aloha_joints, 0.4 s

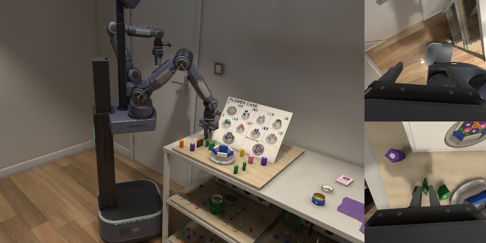R joints 31 38 6 103 -38 36 -28, 422 -377 70, -1 0 -100, 54 -84 0, 17. L joints 19 -19 21 112 -14 86 2, 270 267 400, 0 0 -100, 0 -100 0, 110. Torso joints 582. Base. Camera -241 -1796 776, 31 88 -36, 95 -31 4
[0.329, -0.328, 0.364, 1.958, -0.237, 1.496, 0.034, 1.00, 0.533, 0.666, 0.101, 1.802, -0.672, 0.632, -0.490, 0.15, 0.582, 0.000, 0.000, 0.000]

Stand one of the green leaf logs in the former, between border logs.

[0.329, -0.329, 0.364, 1.958, -0.237, 1.496, 0.034, 1.00, 0.538, 0.524, 0.153, 1.800, -0.589, 0.769, -0.545, 0.11, 0.582, 0.000, 0.000, 0.000]
